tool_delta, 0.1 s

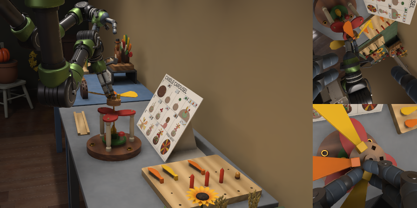R -181 433 1418, 39 89 -23, 13 -30 -95, 3, tips 0 -11 145, 12 6 145, -12 11 147. L -223 235 1663, 35 62 -71, 83 -55 -7, 70, tips 0 44 145, 12 -43 146, -12 -43 146. Base. Camera 685, 1 32 95, 100 -3 0

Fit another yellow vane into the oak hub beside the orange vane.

R500500500500500500502t500499500i500502500m500502500 L500500500500500500501t500501500i500500500m500500500 B500500500
